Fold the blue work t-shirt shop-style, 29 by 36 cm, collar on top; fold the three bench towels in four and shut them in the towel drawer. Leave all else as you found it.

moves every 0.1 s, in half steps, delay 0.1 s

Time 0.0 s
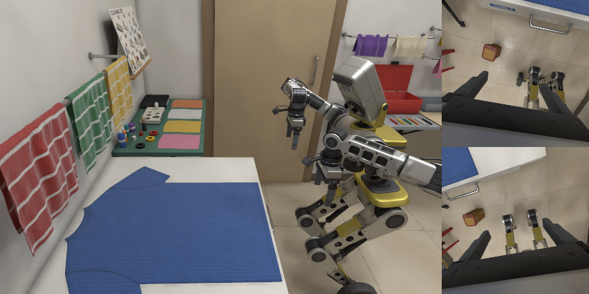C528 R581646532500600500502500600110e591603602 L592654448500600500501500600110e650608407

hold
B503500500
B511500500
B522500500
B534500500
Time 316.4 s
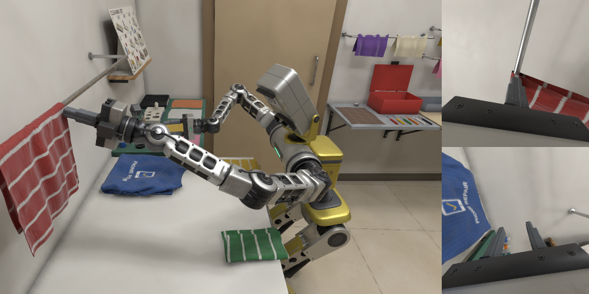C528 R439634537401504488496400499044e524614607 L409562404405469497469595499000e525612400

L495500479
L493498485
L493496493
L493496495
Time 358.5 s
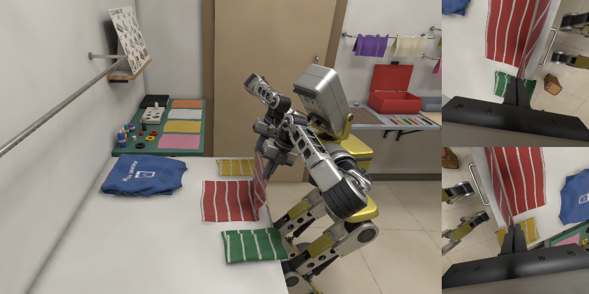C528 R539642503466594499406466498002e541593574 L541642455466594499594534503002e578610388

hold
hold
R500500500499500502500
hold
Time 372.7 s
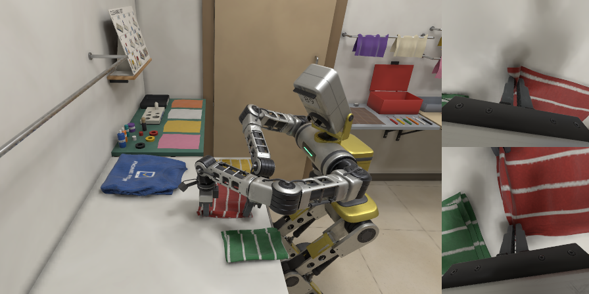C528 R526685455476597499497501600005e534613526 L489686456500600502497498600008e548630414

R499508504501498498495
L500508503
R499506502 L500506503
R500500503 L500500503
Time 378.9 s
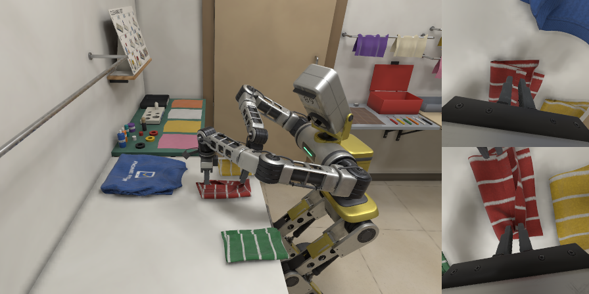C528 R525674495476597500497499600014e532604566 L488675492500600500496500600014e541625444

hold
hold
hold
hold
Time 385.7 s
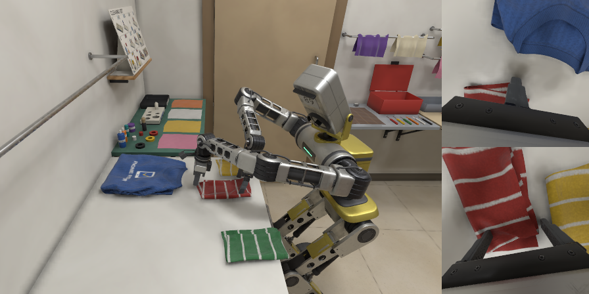C528 R524684502476597503497496600102e530608568 L475684500478597500498499600000e541629451

L500508500
hold
L500504500
hold
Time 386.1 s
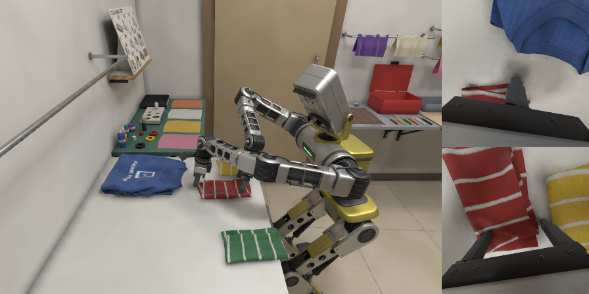C528 R524684502476597503497496600102e530608568 L475685500478597500498499600000e541630451

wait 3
L502504504
L503504507
L504504512
L505504513
L506504516
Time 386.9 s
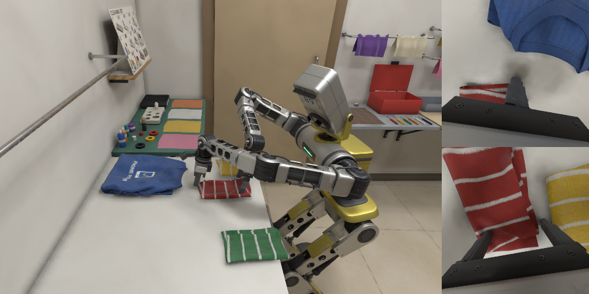C528 R524684502476597503497496600102e530608568 L476685502478597500498499600000e541630452

L507504517
L506504516
L504504515
hold
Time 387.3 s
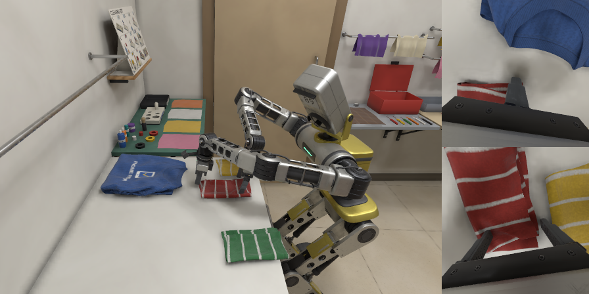C528 R524684502476597503497496600102e530608568 L477685505478597500498499600000e541630454

L500502503
L500494500
L502484501
L503470500
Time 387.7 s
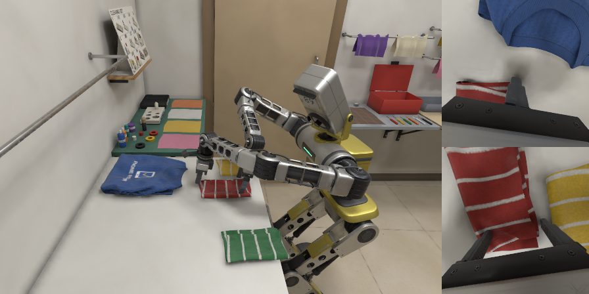C528 R524684502476597503497496600102e530608568 L477684506478598500498499600000e541630455

L503464495
L503474495
hold
hold
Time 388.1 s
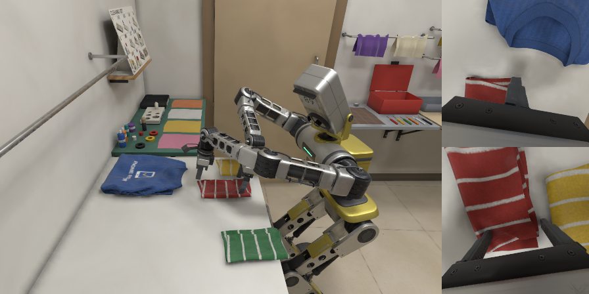C528 R524684502476597503497496600102e530608568 L478678505478597500498499600000e542627454

hold
R500498503 L506498495498506499510
R500494503 L512494489497514498523
R500486503 L518488481496524495500
R500480500 L523486477495530494515
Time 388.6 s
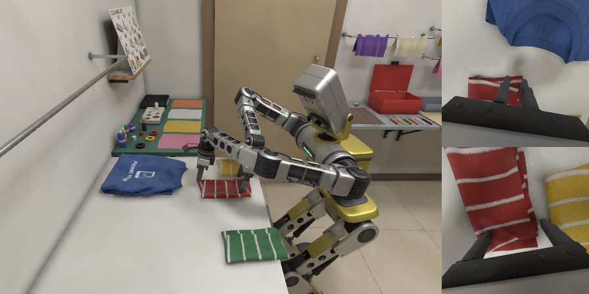C528 R524683502476597504497495600101e530607568 L479678504478598500503500600023e541626452

R500478500 L524486476493534493500e502484470
R500480500500500500497 L523488477493534493514e503482475
R502480501 L522492479493534493500e503490475
R500480503500496500497 L522496479493534493509
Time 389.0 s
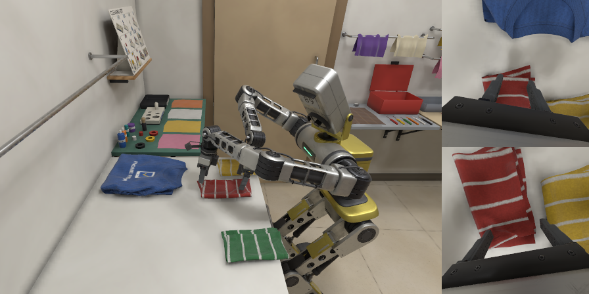C528 R524679502476597504497495600098e532605569 L485675498484599500530505595052e542623444

R498480506502488504500 L521500481495534494500
R498482513503480507496 L520502482496534495510
R499482522504476508500e515488528 L519500484496534495500
R498482530505476506496e517488534 L517500483496534495509
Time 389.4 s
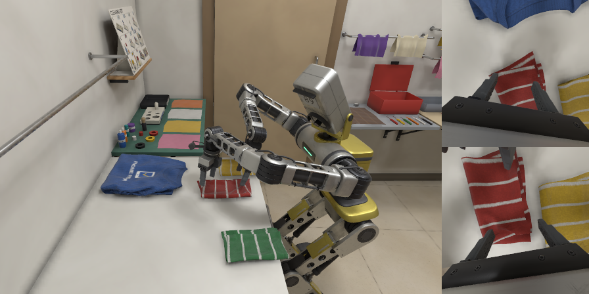C528 R524674504472596502486494599092e534603573 L489675494488599500554506584071e542623438

R497482535505476506500 L517500483498534496500
R498482538505476506497 L516500484498534496510
R497482539505478506500 L516500487496534495500
R496484541505478506496 L515500489496534495509
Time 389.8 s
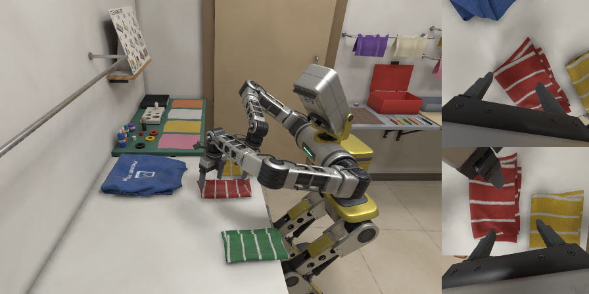C528 R523670512467594501469489594085e538602583 L493674491491600501574506567090e543623433

R495484538505476506500 L514500488496534495500
R496482534505476506494 L512500489498534496500e502494490
R495482531507474507500 L514502490498530496500
R492484529511472508494 L511502491497524498503
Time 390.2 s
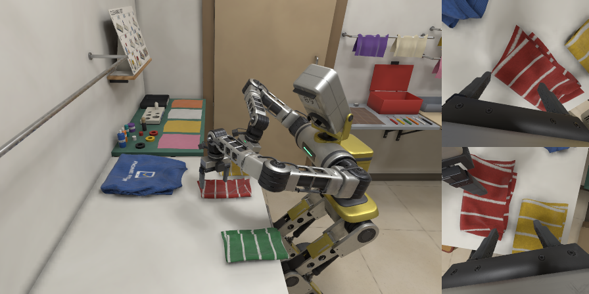C528 R522667519463593498455484588074e541603591 L496675489494600500587505548099e543623431

R488484528514470508500 L511504491500522497500
R486484527514470508494 L513506492500522497500
R482484526511470508500 L513506492500522497500
R479484527511468508494 L510508492500522497503
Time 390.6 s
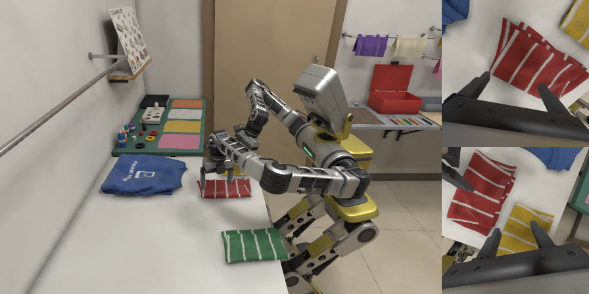C528 R520663525458591498438474574062e545605598 L499675487496600500595503532102e544624429

R477482523513468509500e522506525 L509510494500524497500
R476484520514470508494 L509512494500524497500
R477486516514470508500 L508510496500522497500
R476486513513470509496 L504510498500520497500
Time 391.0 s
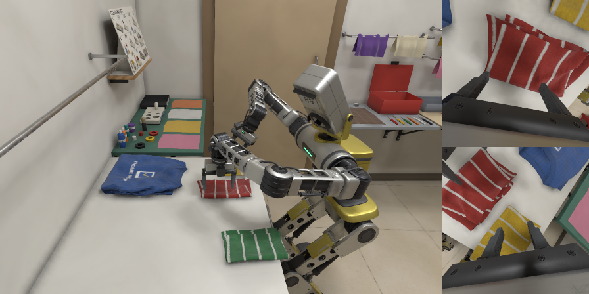C528 R515660530454589496425463555050e550607604 L501677485498600500599502514105e544625426

R479486509514470508500 L503510500500514497500
R479488505516472509497 L500510500498506499500
R479488502516474509500 L500510500500502500500
R477488501517474507496 L500510500
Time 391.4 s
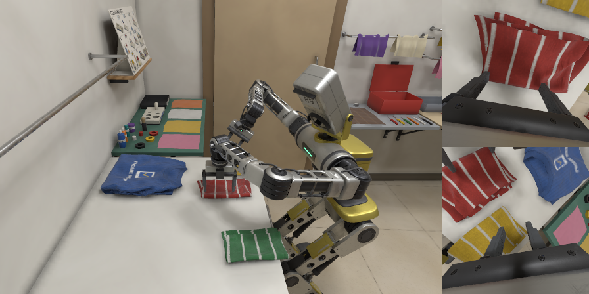C528 R510657533449586494418454532043e551609607 L501679485500600500600500504105e544627426

R476490503517474507500 L500510500
R476490503515474506496 L500510500
R474490502515474506500 L500510500
R476490500514476508500e501494498 L498510499
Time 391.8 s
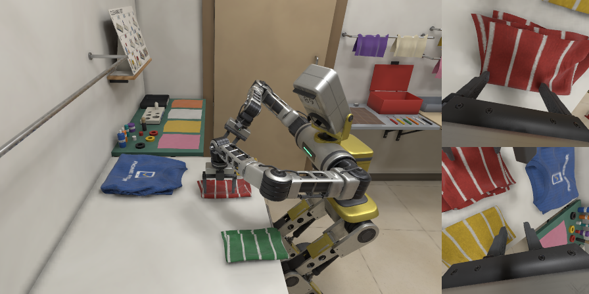C528 R505654533446584495416447509035e551609606 L501682485500600500600500503105e544628426

R480494501513480506500 L500510500
R486494500509486504500 L500508500
R493498500505492503500
R498500499502498501500
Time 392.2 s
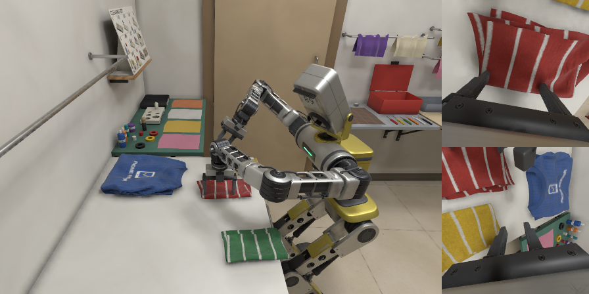C528 R501653533444582494418443492035e551608606 L501684485500600500600500504105e544629426

hold
R500500500
hold
L500502500
hold
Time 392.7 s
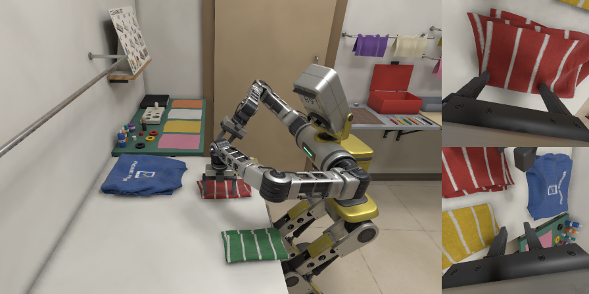C528 R501653533443582494418443490035e551608606 L501684485500600500600500504105e544629426

L500504500
hold
L500504500
hold
